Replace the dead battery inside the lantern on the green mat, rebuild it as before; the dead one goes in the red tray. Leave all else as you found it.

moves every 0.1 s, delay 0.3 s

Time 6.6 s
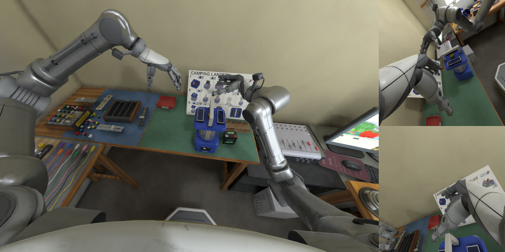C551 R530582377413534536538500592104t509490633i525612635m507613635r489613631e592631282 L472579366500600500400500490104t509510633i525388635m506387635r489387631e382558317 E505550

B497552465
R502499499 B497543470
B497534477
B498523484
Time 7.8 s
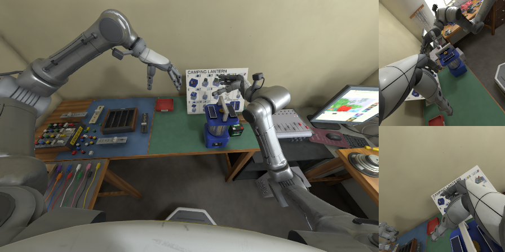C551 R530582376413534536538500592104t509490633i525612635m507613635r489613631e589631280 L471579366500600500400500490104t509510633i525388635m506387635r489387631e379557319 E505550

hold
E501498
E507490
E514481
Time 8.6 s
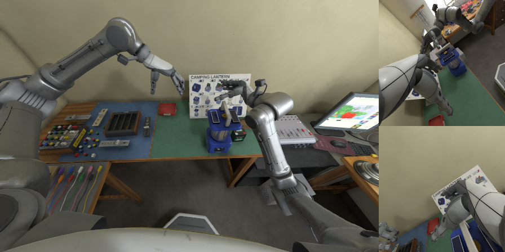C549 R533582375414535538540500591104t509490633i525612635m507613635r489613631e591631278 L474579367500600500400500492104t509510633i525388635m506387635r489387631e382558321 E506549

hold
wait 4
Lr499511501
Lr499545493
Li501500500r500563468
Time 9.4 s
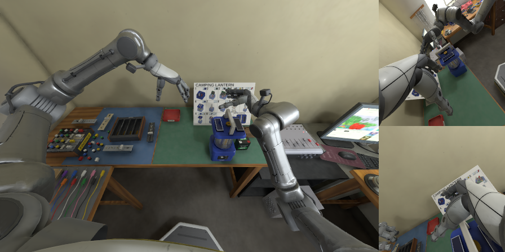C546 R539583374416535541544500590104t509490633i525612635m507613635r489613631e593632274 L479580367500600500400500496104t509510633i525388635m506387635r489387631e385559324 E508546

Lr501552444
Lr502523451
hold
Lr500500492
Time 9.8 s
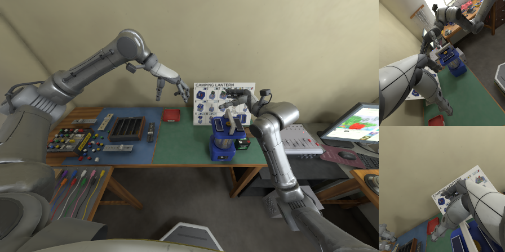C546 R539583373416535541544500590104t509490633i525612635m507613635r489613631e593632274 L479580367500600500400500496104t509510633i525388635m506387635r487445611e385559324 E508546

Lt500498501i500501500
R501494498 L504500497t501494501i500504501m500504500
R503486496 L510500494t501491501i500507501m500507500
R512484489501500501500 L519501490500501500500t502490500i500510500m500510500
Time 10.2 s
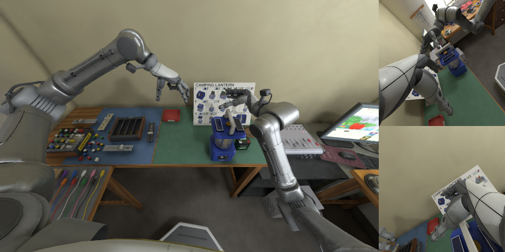C546 R539583374416535541544500590104t509490633i525612635m507613635r489613631e593632274 L479580367500600500400500496104t509510633i526388635m506387635r489457573e385559324 E508546

R524490478502500503500 L527503486500502500500i500510500m500510500
R534503470502499505500 L531504483i500509499m500511500
R540514466502499505500 L533503482500501500500t500498499i500509500m500511500
R539525466503499505500 L528502485500501500500t501495500i500510500m500511500
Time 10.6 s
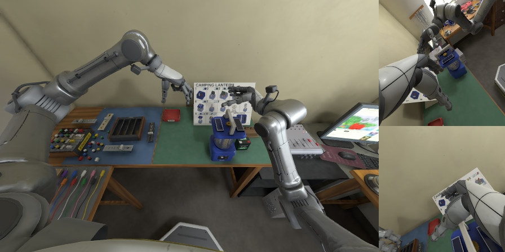C546 R542579371415534541544500590104t509490633i525612635m507613635r489613631e595631274 L485581364500600500400500497085t510499636i526398636m506396635r489457572e387559326 E508546

R534533469503499504500 L521502489t501491500i500511500m500511500
R528541474502499503500 L511501493500501499500t502490500i500511500m500511500
R522547479501499503500 L504500497t502489500i500511500m500511500
R517552484 Lt502489500i500505500m500505500
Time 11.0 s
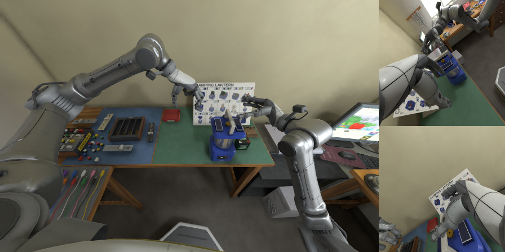C546 R557586358413526542543500590104t509490633i525612635m507613635r489613631e602635255 L497583359499600500400499498068t511494634i526410636m506410635r489457572e394561331 E508546

R513554489501500502500 Lt502490500i500505500m500505500
R508553492 L499500499t500496499i500504499m500503499r500500499
R505550494 Lt501479495i499514497m500513496r500500497
R502541496 Lt500500501i500501500m500501500r501500500
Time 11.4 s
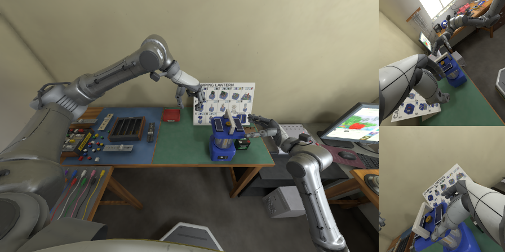C546 R566606350411522541542500591104t509490633i525612635m507613635r489613631e605639230 L499583358500600500400500499043t513481634i526422636m506422635r489457572e397562332 E508546

R501530498 Lt500501501i500497501r500500501
R500518499
hold
Li500499500
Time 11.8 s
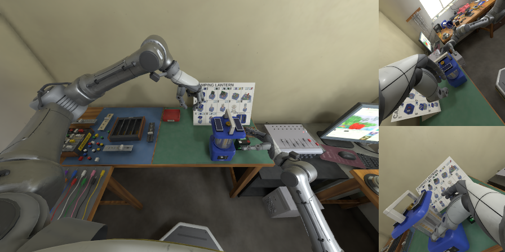C546 R568624348411521541542500591104t509490633i525612635m507613635r489613631e604639219 L499583358500600500400500499021t516468632i525431634m506430633r489457570e396562332 E508546

hold
hold
hold
hold
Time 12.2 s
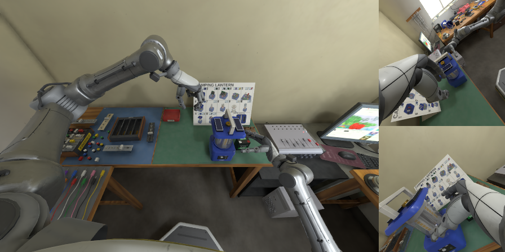C546 R568629348411521541542500591104t509490633i525612635m507613635r489613631e604639217 L499583358500600500400500499033t514474634i525425635m506425635r489457571e396562332 E508546

R499499500 L499499499
hold
R499499500
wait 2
R499499499
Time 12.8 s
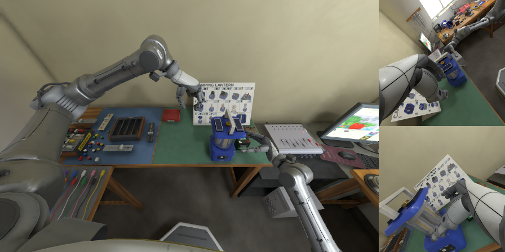C546 R568629348411521541542500591104t509490633i525612635m507613635r489613631e604639218 L499583358500600500400500499034t514474634i525424635m506425635r489457571e396562332 E508546

R493499501 L499499499
R486500504
R477501509
R471502512
R466502514
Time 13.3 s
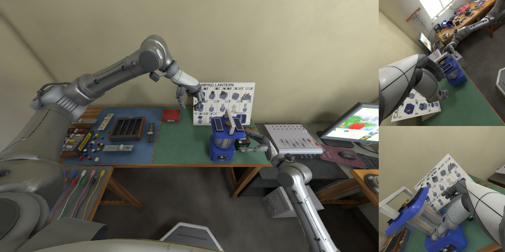C546 R566629349411521541542500591104t509490633i525612635m507613635r489613631e602639218 L499583358500600500400500499034t514474634i525424635m506425635r489457571e396562332 E508546

R466501514
R471501512500500501500
R478501509
R486500505
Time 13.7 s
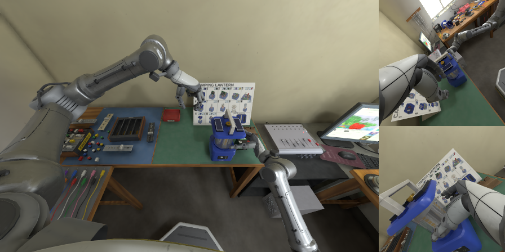C546 R556630354411521541542500591104t509490633i525612635m507613635r489613631e592644224 L499583358500600500400500499034t514474634i525424635m506425635r489457571e396562332 E508546

R491500502
R496500501
hold
R500499499
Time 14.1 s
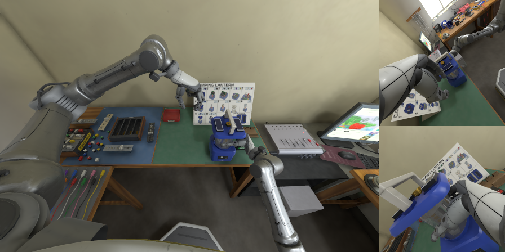C546 R546630358411520541542500591104t509490633i525612635m507613635r489613631e583647229 L499583358500600500400500499034t514474634i525424635m506425635r489457571e396562332 E508546

Rt500501500i500498500m500498500r500498500
Rt501505501i500495501m500495500r500495500
Rt501508500i500492500m500492500r500492500
Rt501506500i500495500m500490500r500490500
Rt501504500i500496500m500495500r500495500
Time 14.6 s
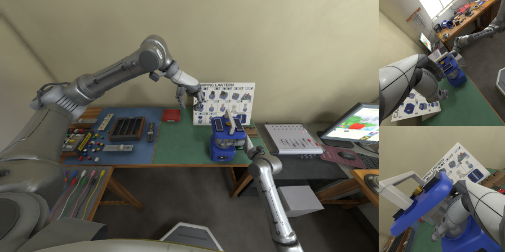C546 R545630358411520541542500591104t509490633i525611635m507612635r489613631e582648230 L499583358500600500400500499034t514474634i525424635m506425635r489457571e396562332 E508546

Rt500502500i500499500m500499500r499500500
Rt500511502i500495501m500498500r500499500
Rt501520501i500491501m500495500r500497500
Rt501527501i499487501m500493500r501496500
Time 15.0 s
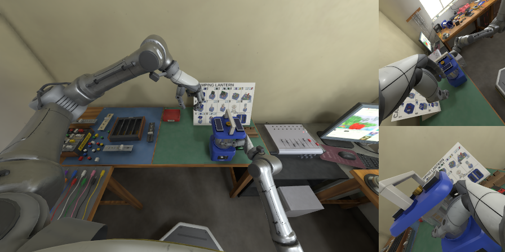C546 R545630358411520541542500591091t510497633i525604635m506604635r489604631e582648230 L499583358500600500400500499034t514474634i525424635m506425635r489457571e396562332 E508546

R500496499t501526500i499487501r500496501
R500493499t501525500i499486501m500492500r500495501
R500490499t501525500
R498488499t500525500i500487501r501496500
R493488499t500526500
R487491498t500526500
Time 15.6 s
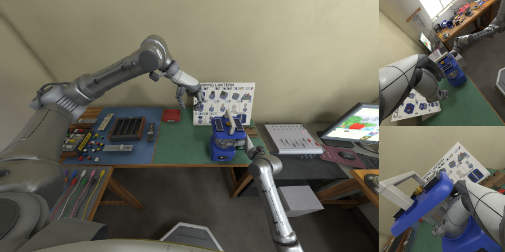C546 R545630358411521541542501591088t510499634i524603636m506604635r488604631e582648230 L499583358500600500400500499034t514474634i525424635m506425635r489457571e396562331 E508546

R482493498t500526500e489502505
R479495499t500526500e494501505
R477495500t500526500e497500506
R477497499t500526500e497500506
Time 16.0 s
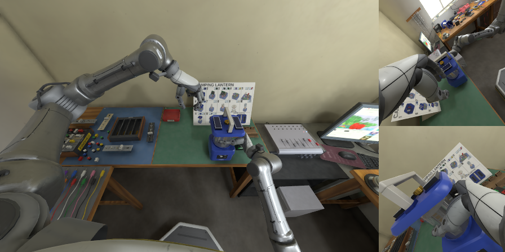C546 R542627358411520541542501591088t510499634i524603635m506603635r488603631e579648231 L499583357500600500400500499034t514474634i525424635m506425635r489457571e396562331 E508546

R477497499t499526500e496501506
R477497499t499526500i501487501e495501506
R476496499t499526500e495500507
R476496499t499526500e495500507
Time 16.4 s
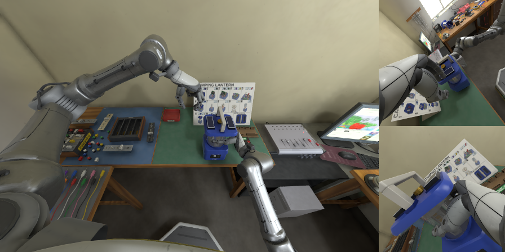C546 R535627358411520541542501591088t510499634i524603635m506603635r489603631e576649232 L499583358500600500400500499034t514474634i525424635m506425635r489457571e396562331 E508546

R477497499t499526500e494500508
R477497499t499526500e494500508
R477497499t498526500e494500508
R477497499t498526500r500496501e494500509
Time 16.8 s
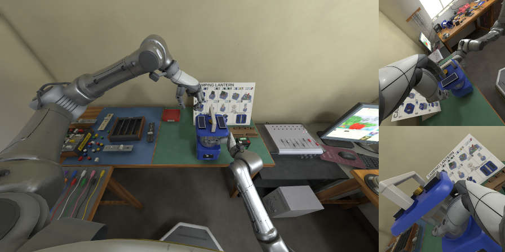C546 R523627359411520541542501591088t510499634i524603635m506603635r489604631e574649234 L499583358500600500400500499034t514474634i525424635m506425635r489457571e396562331 E508546

R477497499t498526500e494500509
R477496499t498526500i501487501e492500509
R477497499t498526500r500497500e487501507
R478496499t498526500
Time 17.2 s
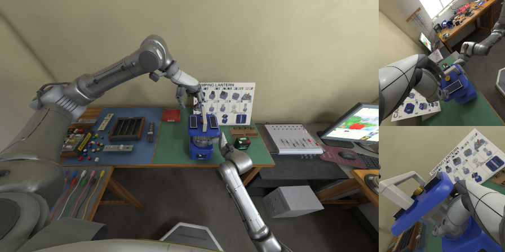C546 R514627359411521541542501591088t510499634i524603635m506603635r489604631e571649236 L499583358500600500400500499034t514474634i525424635m506425635r489457571e396562331 E508546

R480496498t498526500
R484497498t497526500
R489500498t497526500r501496500
R494501499t497526500
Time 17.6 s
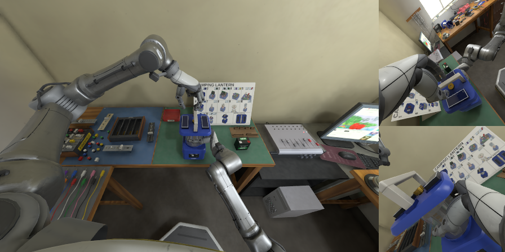C546 R504627359411520541542501591088t510499634i524603635m506603635r488604631e565650238 L499583357500600500400500499034t514474634i525424635m506425635r489457571e396562331 E508546

R498503499t497526500
R500502498t497526500
R501502498t497526500
R501502498t496526500i502487501
